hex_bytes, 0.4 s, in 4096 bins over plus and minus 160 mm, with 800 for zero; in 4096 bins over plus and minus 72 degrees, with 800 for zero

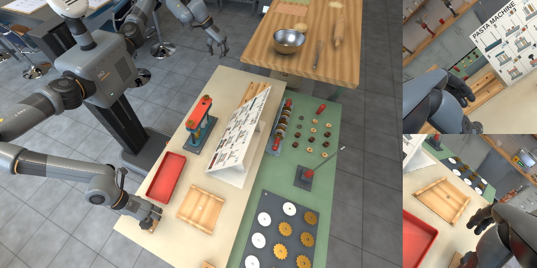R -244 750 126, -1 100 1, 91 1 -41, 69, tips 17 4 124, 28 90 124, 6 90 125, -13 40 66. L 51 573 848, 0 100 1, -90 0 43, 36, tips 17 -21 123, 26 -73 124, 6 -73 124, -13 -40 66. Base. Camera 857, -4 85 53, 100 5 0

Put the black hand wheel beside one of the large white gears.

5FC7F38C77FE7F5823468800800800800800800800800800800800800800800800800800800A0F800800800800800800800800800800800800800800800
